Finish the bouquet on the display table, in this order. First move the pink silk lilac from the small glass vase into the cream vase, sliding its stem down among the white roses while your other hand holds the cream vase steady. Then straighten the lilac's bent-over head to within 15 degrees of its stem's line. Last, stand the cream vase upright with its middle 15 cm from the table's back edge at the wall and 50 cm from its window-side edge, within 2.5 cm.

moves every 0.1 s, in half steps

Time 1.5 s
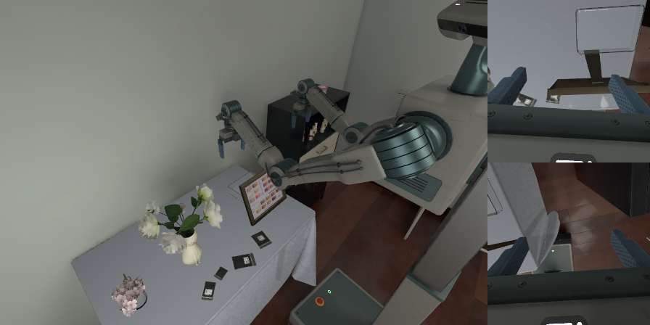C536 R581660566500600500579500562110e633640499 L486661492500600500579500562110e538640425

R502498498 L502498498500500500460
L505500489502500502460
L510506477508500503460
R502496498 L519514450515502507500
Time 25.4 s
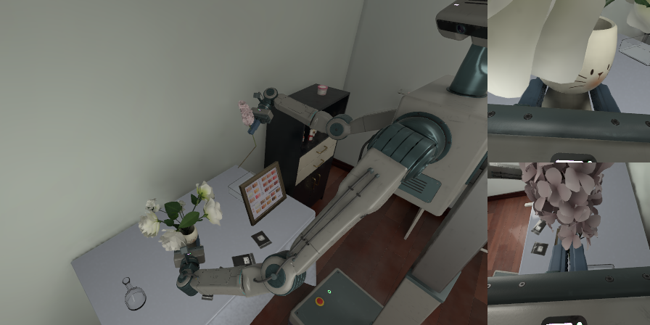C536 R507639504451555432426514565003e605622485 L443713413481516597598499519053e527654339

R532414581487542495500 L523438564500512502500
R535406587485544493500 L531436581500516502500
R536402591483546494500 L535432601500518500500
R536402591483546494500 L540434615502520500500
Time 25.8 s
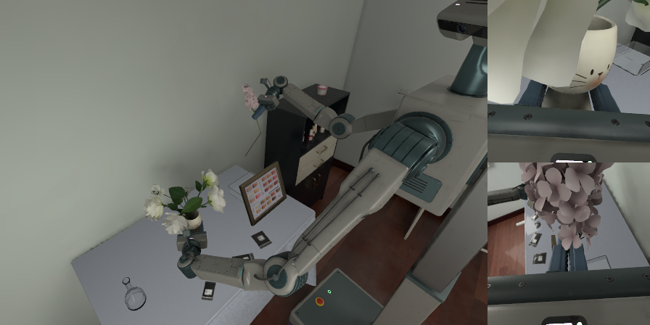C536 R512626518438552442444522580003e609624490 L447704426489516598599500511053e528654338

R536404591483548496500 L543434624502522500500
R538404591483548496500 L547436628502522502500
R541404590483548496500 L550438630500522502500
R543402590483546496500 L553442627500520502500
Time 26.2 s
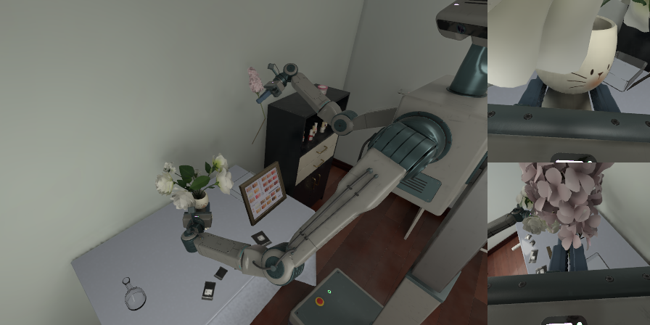C536 R517611533426549455467531589003e614623497 L453695446501516599600500499053e527656347

R545402588483546496500 L556444629500520500500
R545402588483548496500 L558444629500520500500
R547404586483548496500 L560448629500518500500
R547404588485548495500 L563450628500518502500
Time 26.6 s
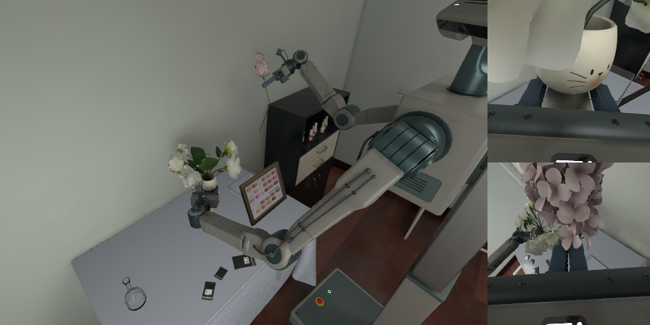C536 R523597546418548471491540591003e618620504 L462688467511516598599500489053e528658359

R549406585485548495500 L565452628502516502500
R551406585483548496500 L569452626502516500500
R553406585483548496500 L571454625502514500500
R555406583484548498500 L575456623500514500500
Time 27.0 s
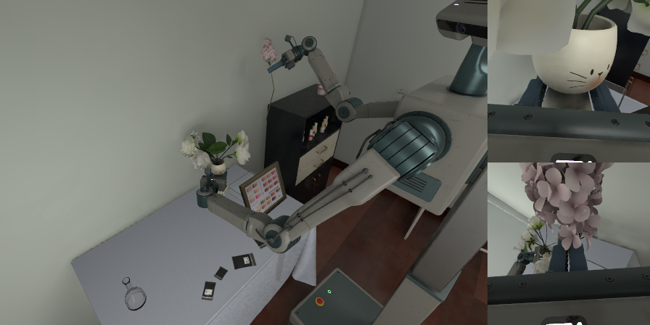C536 R530583560414549488515548587003e622614510 L472682487519516597598500481053e530659373

R555406583486548497500 L577458623500512500500
R557408581486548497500 L581458620500512500500
R559408580484548498500 L583460618500510502500
R558410578484548498500 L586462616502510502500
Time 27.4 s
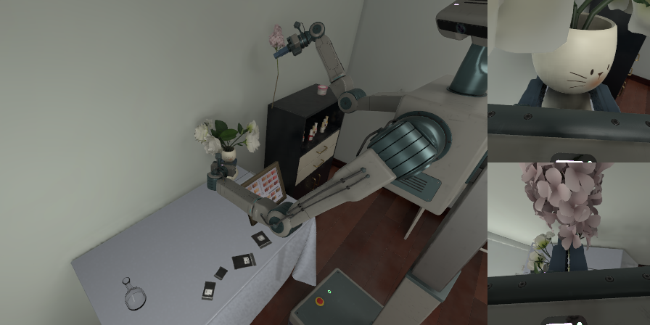C536 R538569573414550506537554575003e625605516 L484677506525516595597500475053e535659388

R560410578484548498500 L588462616502508502500
R562412576484548498500 L592464613502508500500
R562412574486546497500 L594464611500506500500
R562416570486546497500 L596466609500506500500
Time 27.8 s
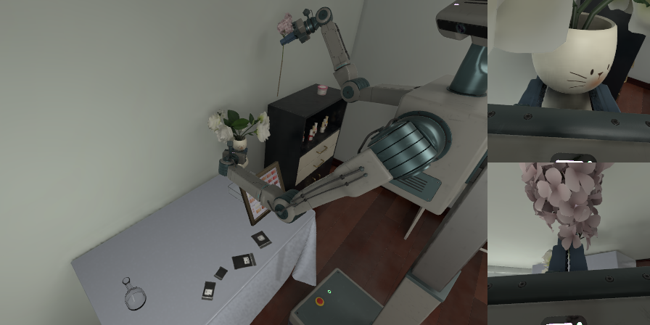C536 R547556586418553523555560558003e627595521 L498672524529516594596500471053e541657402

R552426557488540497500 L597464607500506500500
R543442542490532499500 L599466606500506500500
R529462525 L603466604500506500500
L605468602502506500500
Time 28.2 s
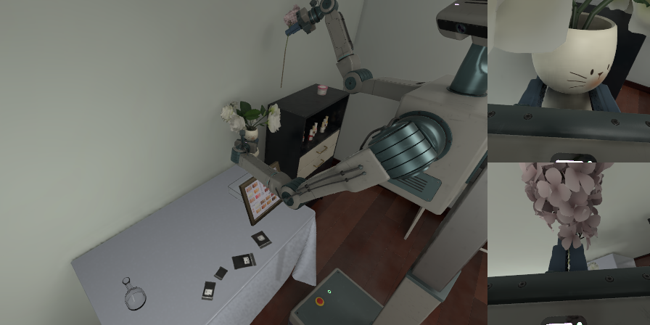C536 R553548593424555533564562545003e628585524 L513668541532516593595500468053e549654415

R508488503500504500500 L605468600502506500500
R504494498 L607468598
L606468596500504500500
L606468594500504500500
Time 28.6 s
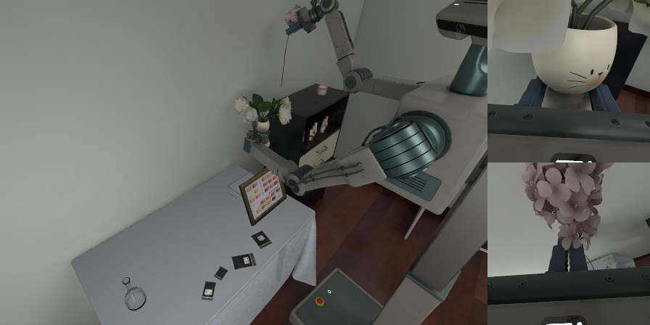C536 R553548594424555534565562544003e628584524 L529665557534516593594500465053e557649427

L601470586500504500500
L595472579500504500500
L583476566500504500500
L570478553
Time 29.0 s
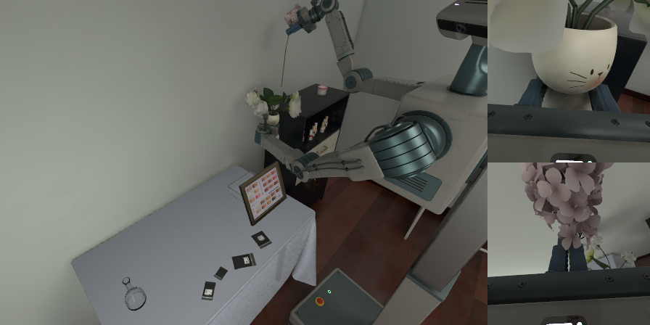C536 R554548594424555534565562544003e628585524 L544662570536516592593500463053e562641437

L554480539
L539484526500502500500
L526486513
hold
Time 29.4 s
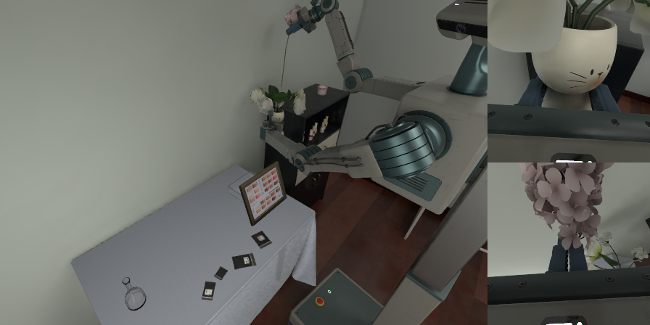C536 R554548594424555534565562544003e628585524 L550660575537516591593500462053e564636442

L506490497
hold
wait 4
R499494490 L499492490
R499492488 L499492488
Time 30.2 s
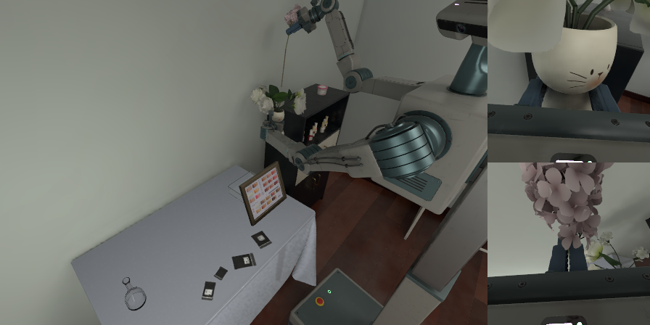C536 R554548594424555534565562544003e628585524 L550660576538516591593500462053e564635442

L499492488
R499494490
hold
hold
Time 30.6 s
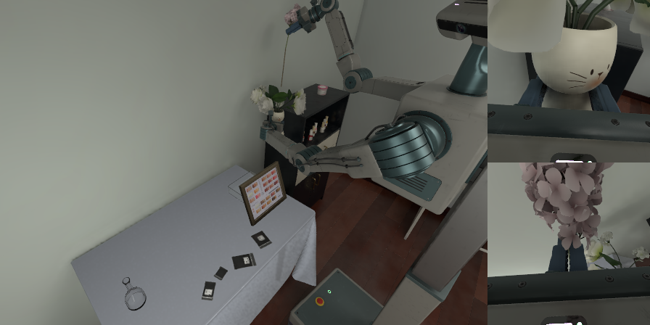C536 R553547593424555534565562544003e628585524 L550660575538516591593500462053e565636442

hold
R502512496498500500500
R500530498496500498500
R500552502492500499500
R500570504490500499500
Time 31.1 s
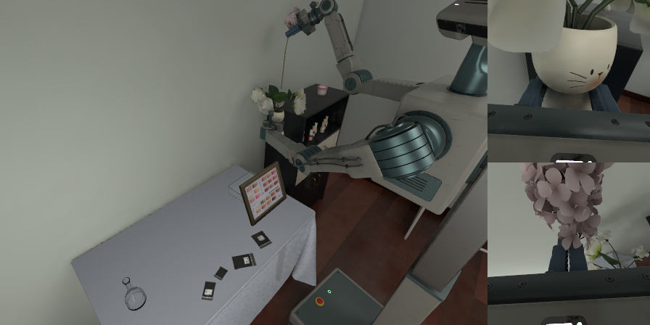C536 R553551594424556533565562543003e628587524 L550660575538516591593500462053e565636442

R500580502490500499500
R500586500490502499500
R499586494490502499500
R497588488490500497500 L501490492502500500500
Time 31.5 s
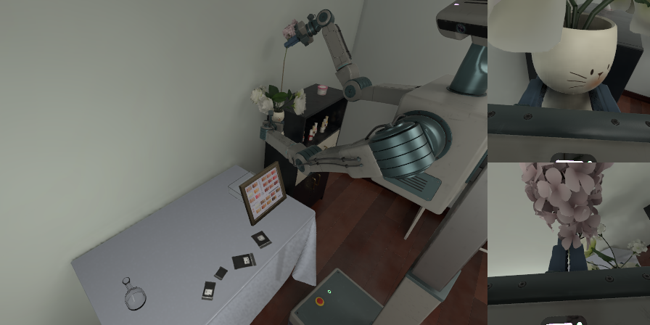C536 R553565595425558530566564539003e630595523 L550660575537516591593500462053e565636442

R496588482
R494586479
R495586474500500498500 L501492494
R495584472504500498500
